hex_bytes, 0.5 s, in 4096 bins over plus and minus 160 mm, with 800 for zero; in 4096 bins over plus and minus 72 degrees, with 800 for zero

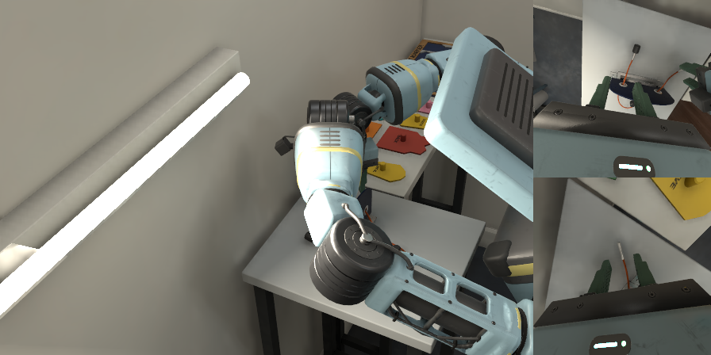R 111 931 1095, 1 100 0, 98 -1 22, 40. L 43 825 926, -5 100 3, 51 0 86, 40. Base. Camera 969, -5 63 78, 100 9 0

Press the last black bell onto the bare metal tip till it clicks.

7FF801808800800800A31346A038B18007BF800A37800800800
